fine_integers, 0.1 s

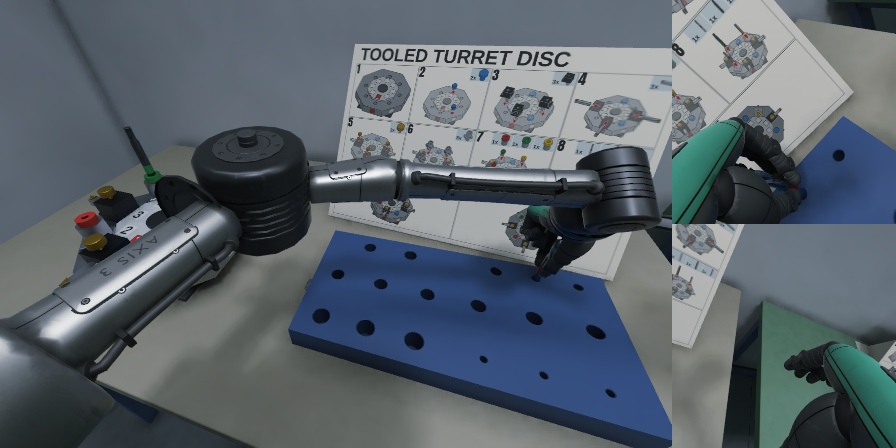R 373 -401 306, 0 1 -100, 90 -43 0, 96, tips 15 -12 123, 21 106 124, 4 106 125, -13 107 122, -28 104 102. L 532 -190 36, 0 1 -100, -96 27 0, 2, tips 16 -37 124, 24 -53 124, 6 -56 125, -10 -40 63, -21 -39 57. Base. Head 17 32. Camera 152 26 388, 72 25 -64, 29 -96 -4
37273,-40089,30586,-26469,-16787,-44,9600,1495,-1204,12306,2110,10565,12424,396,10633,12532,-1253,10669,12162,-2813,10437,10222,53154,-18959,3635,-18959,24966,127,234,1585,-3736,12387,2361,-5310,12440,650,-5630,12533,-996,-3997,6342,-2122,-3911,5708,0,0,0,2997,5553

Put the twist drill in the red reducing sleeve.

37250,-40077,30603,-26470,-16787,-53,9600,1492,-1200,12307,2112,10562,12425,393,10631,12533,-1256,10666,12164,-2815,10434,10224,53111,-18937,5834,-18956,24963,127,0,1547,-4155,12262,2358,-5245,12435,650,-5229,12333,-998,-4003,6111,-2121,-3960,5514,1,-3,-1,2989,5554
